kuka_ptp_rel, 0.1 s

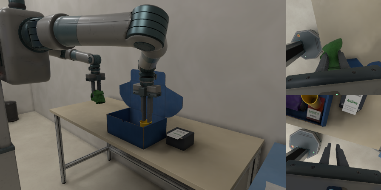R joints 96 79 -118 126 77 -71 40, 417 -440 212, 0 0 -100, 15 -99 0, 20. L joints 80 34 -97 117 77 -83 -6, 507 124 212, 0 0 -100, 100 1 0, 28. Torso joints 876. Base. Camera -214 -1015 528, 71 67 -23, 69 -72 0

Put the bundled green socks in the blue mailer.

R: PTP_REL {A1 0.02, A2 -0.08, A3 0.02, A4 0.09, A5 -0.03, A6 -0.07, A7 0.17}
L: PTP_REL {A1 -0.02, A2 0.12, A3 0.00, A4 0.03, A5 -0.01, A6 0.06, A7 -0.09}
L: GRIP(27.4)
SET_base({forward 0.2, left -1.8, turn_left 0.02})
